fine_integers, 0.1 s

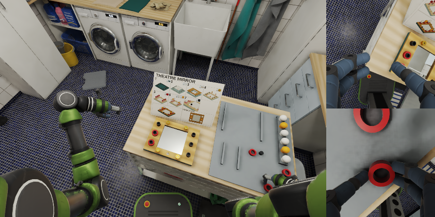R 209 -561 26, -2 -1 -100, -89 -46 2, 32, tips 0 -25 145, 12 24 146, -12 24 147. L 510 249 287, 28 -19 -94, 5 -98 21, 32, tips 0 25 146, 12 -24 147, -12 -24 146. Base. Head 0 57. Camera 102 -1 967, 54 0 -84, 0 -100 0
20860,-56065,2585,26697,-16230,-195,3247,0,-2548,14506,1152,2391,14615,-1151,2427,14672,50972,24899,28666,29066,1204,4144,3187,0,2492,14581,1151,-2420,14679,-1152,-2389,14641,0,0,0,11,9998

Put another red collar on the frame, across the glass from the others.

21004,-55763,4180,26699,-16230,-196,1626,0,-1665,14263,1152,1708,14475,-1152,1542,14427,50965,24888,28671,29060,1205,4142,3171,0,2485,14585,1151,-2426,14673,-1151,-2431,14648,-1,-2,0,3,9996
